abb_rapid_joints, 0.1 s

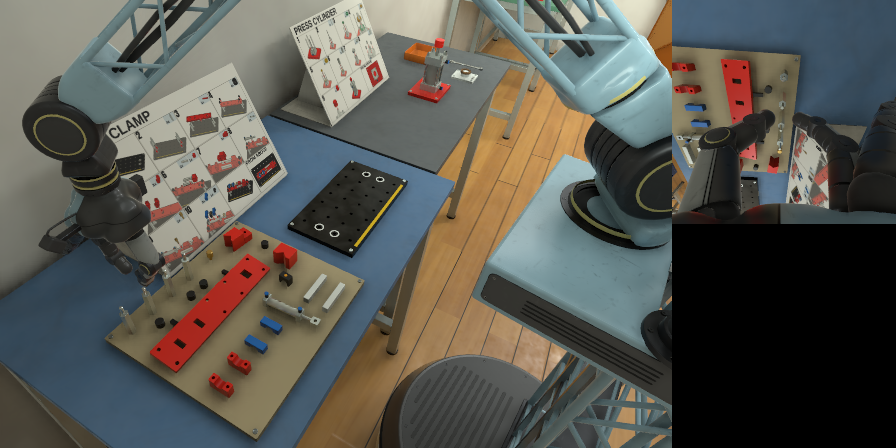R joints -35 47 8 84 -7 49 36, 644 498 984, -1 0 -100, 99 15 -1, 23, tips 0 -24 176, 30 122 159, 0 22 178, -30 122 159. Torso joints 584. Camera 109 683 1547, 42 -60 -68, -79 -61 5
MoveAbsJ [-34.8,47.2,8.4,84.3,-7.2,49.5,36.4], vmax, fine, tool0;
g_MoveTo 22.7;
Set_thumb [0.0,-24.3,176.0];
Set_index [30.3,122.4,159.1];
Set_middle [0.0,21.7,178.2];
Set_ring [-30.3,122.4,159.1];
Set_torso [583.6];

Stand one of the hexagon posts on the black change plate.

MoveAbsJ [-34.9,48.1,8.2,84.5,-7.3,48.3,36.7], vmax, fine, tool0;
g_MoveTo 22.9;
Set_thumb [0.0,-24.2,176.1];
Set_index [30.3,126.0,155.6];
Set_middle [0.0,21.8,178.6];
Set_ring [-30.3,126.0,155.6];
